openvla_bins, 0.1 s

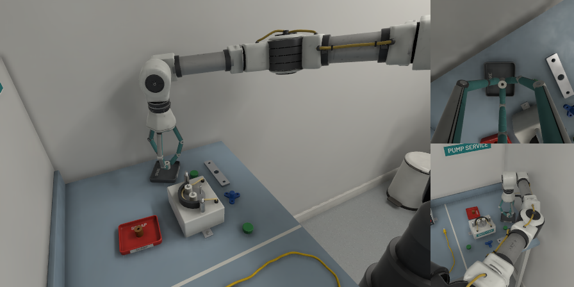R -159 64 812, -2 80 60, 84 34 -43, 15, tips 0 -14 199, 13 7 199, -12 8 199. Base. Camera 550, 0 -83 -56

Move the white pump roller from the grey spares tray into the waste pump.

133 119 115 127 128 128 1 128 128 128 128 128 128 128 128 128 128 128 128
